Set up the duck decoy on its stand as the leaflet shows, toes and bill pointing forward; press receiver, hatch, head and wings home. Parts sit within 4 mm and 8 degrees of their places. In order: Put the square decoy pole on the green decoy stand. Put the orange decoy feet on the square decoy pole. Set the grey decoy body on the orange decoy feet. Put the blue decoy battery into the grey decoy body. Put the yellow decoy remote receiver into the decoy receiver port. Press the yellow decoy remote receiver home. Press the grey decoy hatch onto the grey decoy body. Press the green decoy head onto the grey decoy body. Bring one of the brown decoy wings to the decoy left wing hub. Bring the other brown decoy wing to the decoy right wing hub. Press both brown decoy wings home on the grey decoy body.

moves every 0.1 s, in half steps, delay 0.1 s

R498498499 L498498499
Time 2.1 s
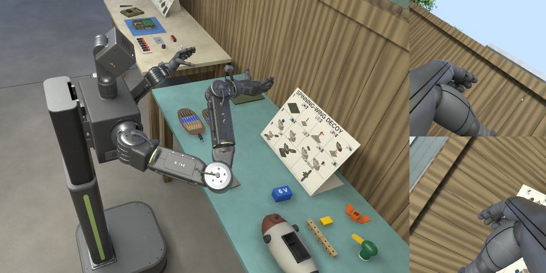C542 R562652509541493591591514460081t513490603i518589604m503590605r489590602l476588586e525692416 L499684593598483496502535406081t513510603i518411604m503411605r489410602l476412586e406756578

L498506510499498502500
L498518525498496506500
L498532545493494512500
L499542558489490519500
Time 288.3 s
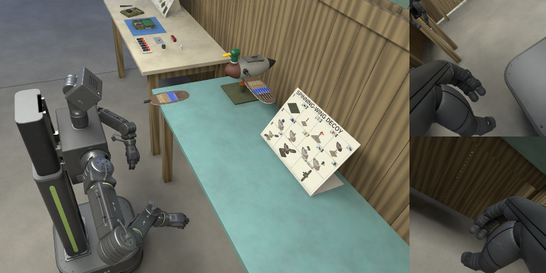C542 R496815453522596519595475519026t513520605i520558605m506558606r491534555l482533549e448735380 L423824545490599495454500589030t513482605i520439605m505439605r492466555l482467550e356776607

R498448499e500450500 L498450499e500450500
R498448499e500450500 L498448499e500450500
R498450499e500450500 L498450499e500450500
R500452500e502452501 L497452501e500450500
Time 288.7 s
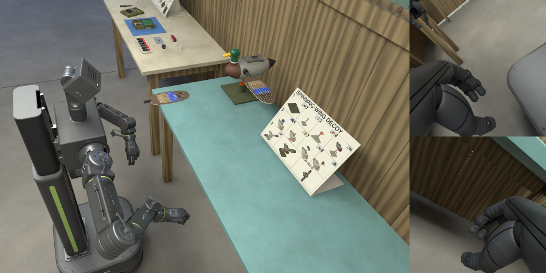C542 R496806453522596519595475519026t513520605i520558605m506558606r491534555l482533549e448726380 L423815545490599495454500589030t513482605i520439605m505439605r492466555l482467550e356767607

R499452502e502452501 L497452501e500452500
R497452501e500454500 L497452501e500454500
R497452501e498454499 L500452500e503456499
R498452499e498454499 L500454500e503454499
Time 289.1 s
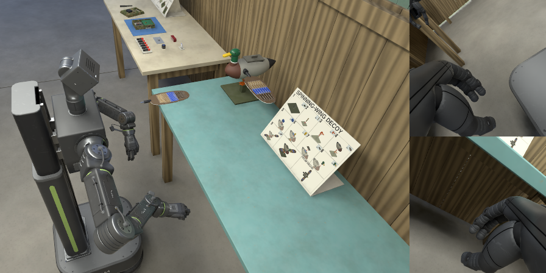C542 R496797453522596519595475519026t513520605i520558605m506558606r491534555l482533549e448717381 L423806545490599495454500589030t513482605i520439605m505439605r492466555l482467550e355758607

R498452499e502452501 L498454499e501454498
R498454499e502452501 L498454499e500454500
R498456499e502456501 L498454499e500454500
R500452500e500454500 L498452499e500454500
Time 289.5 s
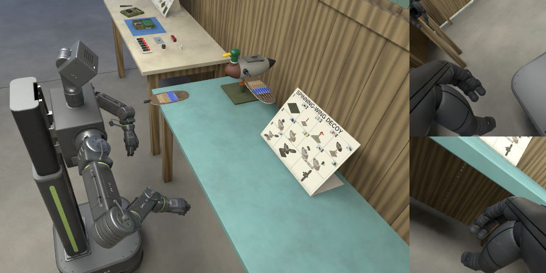C542 R496789453522596519595475519026t513520605i520558605m506558606r491534555l482533549e448709381 L423798545490599495454500589030t513482605i520439605m505439605r492466555l482467550e356750607

R500452500e500454500 L497454501e500454500
R497454501e500456500 L497456501e500456500
R497454501e498458499 L499456502e500456500
R497454501e500456500 L500454500e501456498
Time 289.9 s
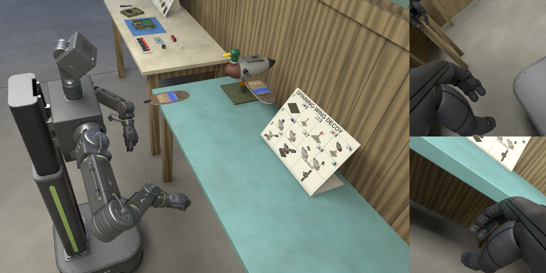C542 R496781453521596519595475519026t513520605i520558605m506558606r491534555l482533549e448701381 L423790545490599495454500589030t513482605i520439605m505439605r492466555l482467550e355741607

R498452499e502454501 L498454499e501454498
R498452499e500452500 L498452499e500452500
R498452499e500452500 L498452499e500452500
R498452499e500452500 L498452499e502452501
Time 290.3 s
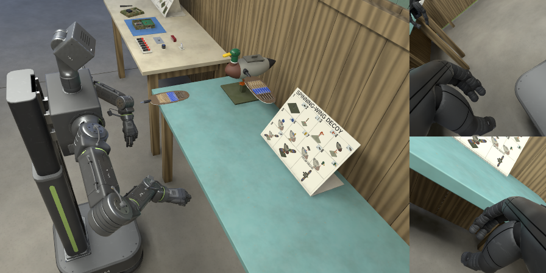C542 R496772453521596519595475519026t513520605i520558605m506558606r491534555l482533549e448692381 L423781545490599495454500589030t513482605i520439605m505439605r492466555l482467550e355733607

R499452502e500454500 L498452499e500454500
R499452502e500454500 L497452501e500454500
R497452501e500454500 L497454501e500454500
R498456499e502456501 L497458501e501456498
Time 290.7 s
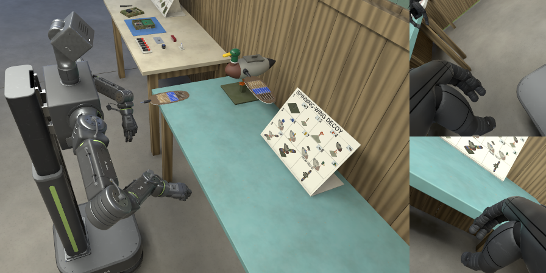C542 R496764453521596519595475519026t513520605i520558605m506558606r491534555l482533549e448684381 L423773545490599495454500589030t513482605i520439605m505439605r492466555l482467550e355724607

R498462499e506458502 L498464499e502458496
R498470499e507464503 L500470500e500464496
R498480499e506474502 L500478500e499474497
R498486499e502486501 Le501486498
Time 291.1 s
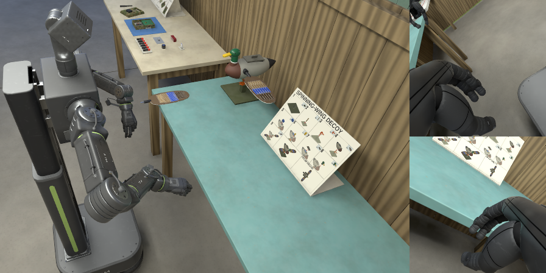C542 R496758453522596519595475519026t513520605i520558605m506558606r491534555l482533549e449677381 L423766545490599495454500589030t513482605i520439605m505439605r492466555l482467550e355718607

L497494501
hold
hold
L498498499
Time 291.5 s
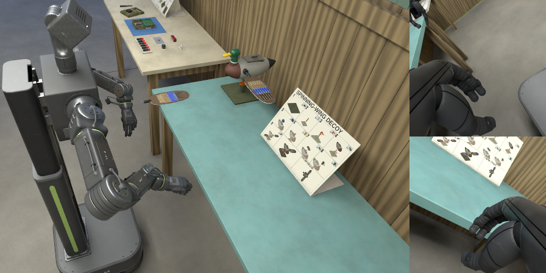C542 R496757453522596519595475519026t513520605i520558605m506558606r491534555l482533549e449676381 L423766545490599495454500589030t513482605i520439605m505439605r492466555l482467550e355717607

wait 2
R498494499 L498494499
R498482499e500484500 L498482499e500484500
R498466499e500466500 L497464501e500466500
R497452501e500454500 L497452501e502454501
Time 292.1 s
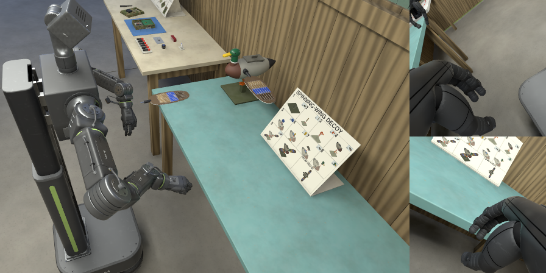C542 R496754453522596519595475519026t513520605i520558605m506558606r491534555l482533549e449674381 L423762545490599495454500589030t513482605i520439605m505439605r492466555l482467550e355714607

R497448501e498452499 L498448499e502452501
R497454501e502454501 L498456499e501454498
R500470500e504468502 L498472499e501466498
Le499484497
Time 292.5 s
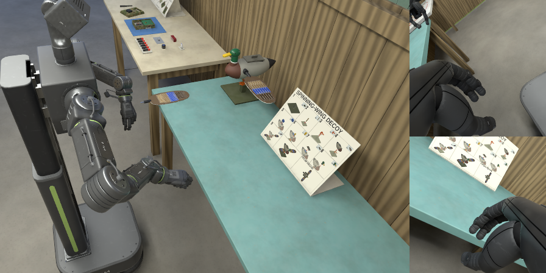C542 R496746453522596519595475519026t513520605i520558605m506558606r491534555l482533549e449666381 L423755545490599495454500589030t513482605i520439605m505439605r492466555l482467550e355706607

hold
hold
hold
B501501500
B505506499
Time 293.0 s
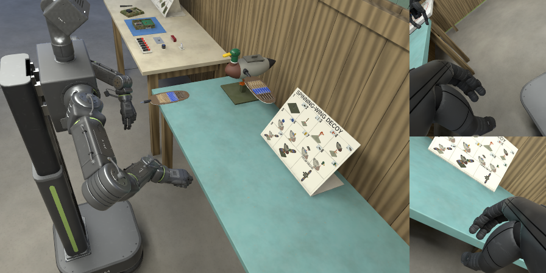C542 R496746453522596519595475519026t513520605i520558605m506558606r491534555l482533549e449665381 L423754545490599495454500589030t513482605i520439605m505439605r492466555l482467550e355706607

R497498501 B510514498
B517523496
B523532495
B528540494
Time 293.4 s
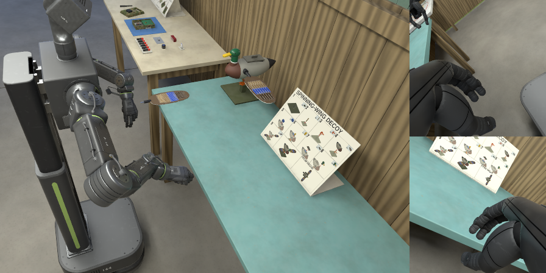C542 R497745461522596519595474518026t513520605i520558605m506558606r491534555l482533549e451665392 L425754553490599495454500589030t513482605i520439605m505439605r492466555l482467550e359705619

B532545493
B535549492
L500498500 B537552492
B538553491
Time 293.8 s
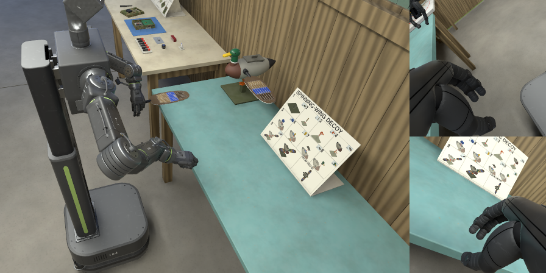C542 R502745483522596519595475517026t513520605i520558605m506558606r491534555l482533549e454665416 L432754577490599495456500590030t513482605i520439605m505439605r492466555l482467550e367706644

B538552491
B536550492
B533546493
B529541493
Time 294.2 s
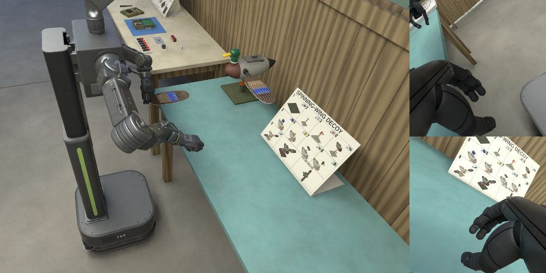C542 R508746508523596518596475514026t513520605i520558605m506558606r491534555l482533549e457665441 L440754604490599495459500591030t513482605i520439605m505439605r492466555l482467550e377706671

B524534494
B519526496
B513517498
B506509499
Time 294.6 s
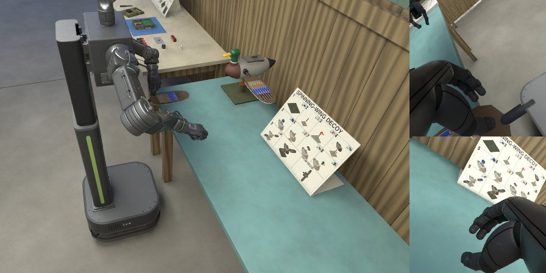C542 R512745523523596517596475513026t513520605i520558605m506558606r491534555l482533549e460665454 L445754619490599495460500592030t513482605i520439605m505439605r492466555l482467550e383706686

hold
hold
hold
hold
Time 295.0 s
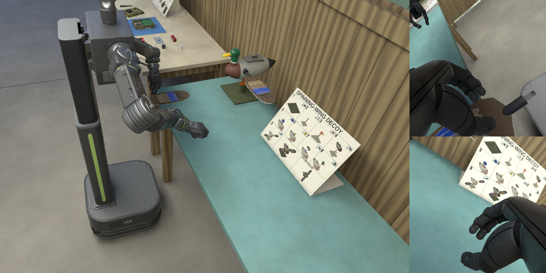C542 R512745523523596518596475512026t513520605i520558605m506558606r491534555l482533549e460665455 L446754620490599495460500592030t513482605i520439605m505439605r492466555l482467550e383706687

hold
hold
hold
hold
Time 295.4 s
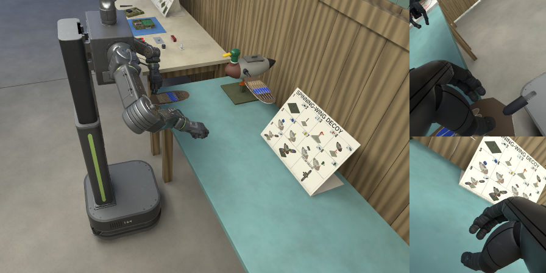C542 R512746523523596518596475512026t513520605i520558605m506558606r491534555l482533549e460665455 L446754620490599495460500592030t513482605i520439605m505439605r492466555l482467550e383706686

L489514495
L481528489
L471540485
L470544485
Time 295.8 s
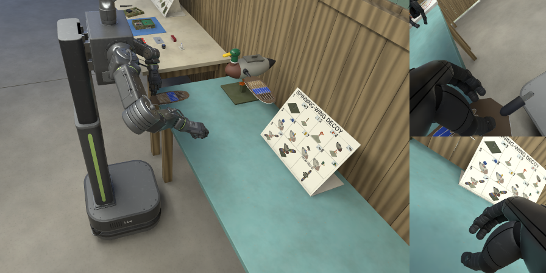C542 R512746523523596518596475512026t513520605i520558605m506558606r491534555l482533549e460665455 L444758619490599495460500592030t513482605i520439605m505439605r492466555l482467550e381707685

L473542486
L481538489
L487534494
L491528496
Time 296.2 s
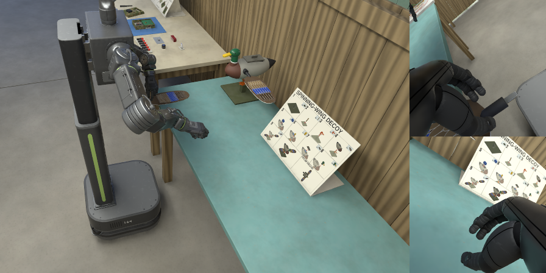C542 R512745523523596518596475512026t513520605i520558605m506558606r491534555l482533549e460665455 L440765617490599495460500592030t513482605i520439605m505439605r492466555l482467550e379708683

L494522498
L496514498
L498508499
hold
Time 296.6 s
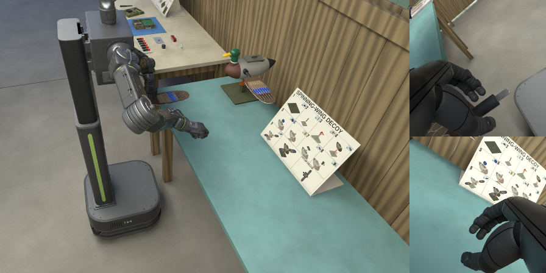C542 R512745523523596518596475512026t513520605i520558605m506558606r491534555l482533549e460665455 L439769616490599495460500592030t513482605i520439605m505439605r492466555l482467550e378709682

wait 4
L497498501
L497498503
hold
hold
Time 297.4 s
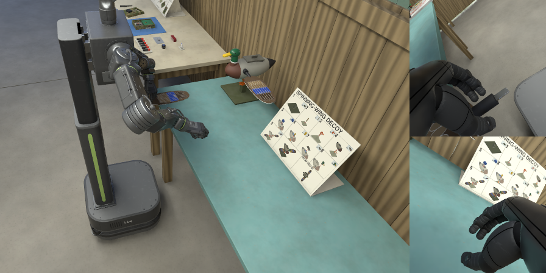C542 R512745523523596518596475512026t513520605i520558605m506558606r491534555l482533549e460665455 L439769616490599495460500592030t513482605i520439605m505439605r492466555l482467550e378709682

hold
L500502500t500496500i500502500m500503500
L500502500500498500500t500494500i500504500m500505500
Lt500494500m500505500
L498500499t499495500i500504501m500505500
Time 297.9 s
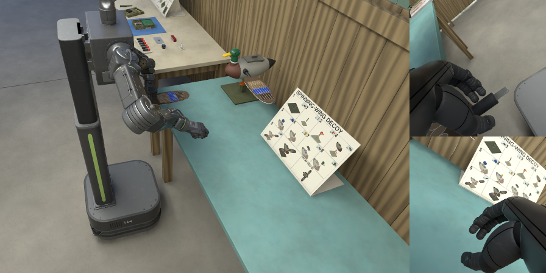C542 R512745523523596518596475512026t513520605i520558605m506558606r491534555l482533549e460665455 L439769616490599495460500591023t513478605i520442605m505443605r492466555l482467550e378709682

Lt499495500i500504501m500505500
Lt500495500i500505500m500505500
Lt500494500i500507500m500506500
Lt500499499i500507499m500501499
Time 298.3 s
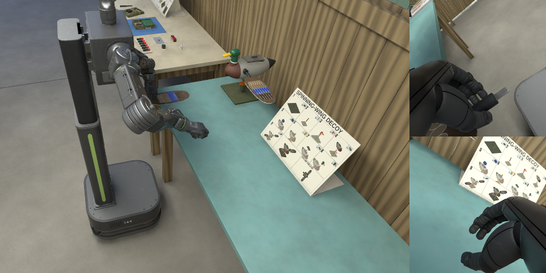C542 R512745523523596518596475512026t513520605i520558605m506558606r491534555l482533549e460665455 L439770616490599495459500591013t512473605i520447606m505448606r492466555l482467550e378709682

Lt500495499i499503499m500502499
Lt501487496i499504498m499505498r500500499l501500498
Lt502480493i498506497m499508497r500500497
Lt503479492i498509497m499510496
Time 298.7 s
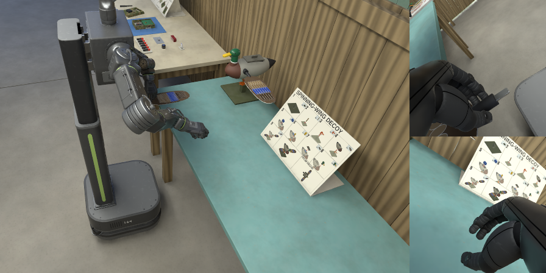C542 R512745523523596518596475512026t513520605i520558605m506558606r491534555l482533549e460665455 L439770616490599495459500591011t512472605i520448606m505448606r492466555l482467549e378709682

Li498510496l501500498
Lr500500498l501500498
Lt502481493r500500498
Li499510497r500500498l500500498
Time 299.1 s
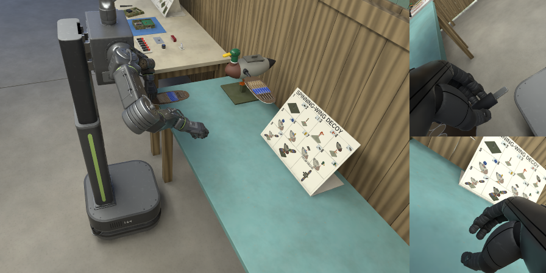C542 R512745523523596518596475512026t513520605i520558605m506558606r491534555l482533549e460665455 L439770616490599495459500591010t512471605i520449605m505449606r492466551l483467547e378709682

hold
Lr500500498l500500498
hold
L500498500
L498488499r500499498l500499499
L498474499
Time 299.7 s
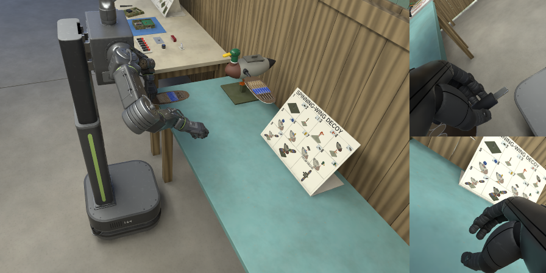C542 R512745523523596518596475512026t513520605i520558605m506558606r491534555l482533549e460665455 L439769616490599495459500591010t512471605i520449605m505449606r492466549l482467544e378709682

L497460501
L499450502
L499440502
L503432503501498498500
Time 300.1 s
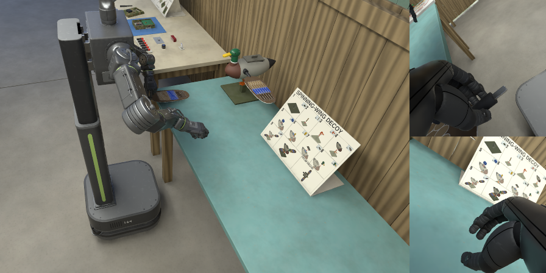C542 R512745523523596518596475512026t513520605i520558605m506558606r491534555l482533549e460665455 L439760616490599495459500591010t512471605i520449605m505449606r492466548l482466544e378706685

L519430512503488499500
L536432527503478499500
L551442538503470499500
L560452543503466499500
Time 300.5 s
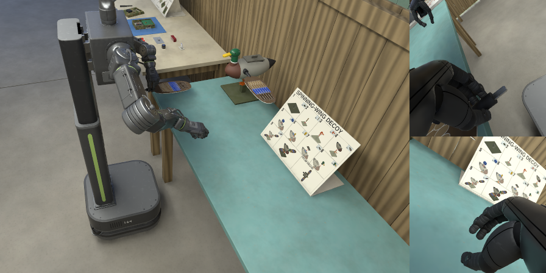C542 R512745523523596518596475512026t513520605i520558605m506558606r491534555l482533549e460665455 L445748620491599496449499586010t512471605i520449605m505449606r492466548l482466544e381702688

L565460546503464497500
L567462547503466497500
L569466547503468497500e525510498
L571470548505470498500
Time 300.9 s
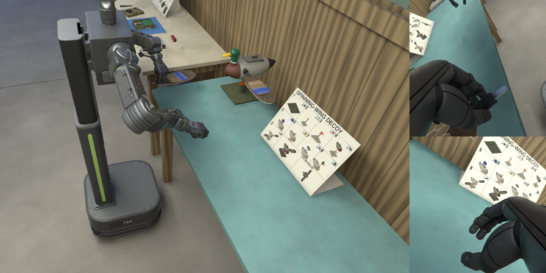C542 R512745523523596518596475512026t513520605i520558605m506558606r491534555l482533549e460665455 L458741629492600496432498573010t512471605i520449605m505449606r492466548l482466544e385702689

L571472548505472498500
L571472548503474497500m500511495r499499499l500499499
L571474548503474497500
L571474548503474497500e546492509
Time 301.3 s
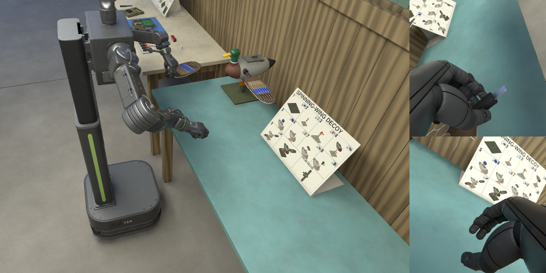C542 R512745523523596518596475512026t513520605i520558605m506558606r491534555l482533549e460665455 L471737638494600497420497560010t512471605i520449605m505449606r491465547l482465543e392704689

L573476549503476497500e551490509
L573476549503476497500e552484510
L573478547503476497500e551486507
L573478547503476497500e553480508
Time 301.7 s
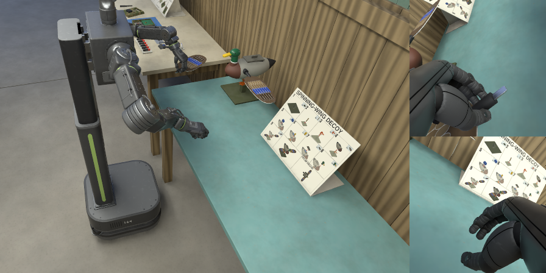C542 R512745523523596518596475512026t513520605i520558605m506558606r491534555l482533549e460665455 L485732647495600497412496547010t512471605i520449605m505449606r491465547l482465543e401702691

L573478547503476497500e554480506
L573480547503476497500e555486500
L574480545503476497500e556490496
L574480545503476497500e558484497
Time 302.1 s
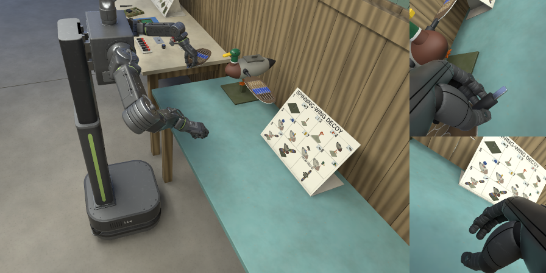C542 R512745523523596518596475512026t513520605i520558605m506558606r491534555l482533549e460665455 L499729655495600498406496534010t512471605i520449605m505449606r491465547l482465543e411699691

L576482546505476498500e560484493
L576482546505476498500e560488487
L577484544505474498500e561488485
L576484542503474497500e562478488
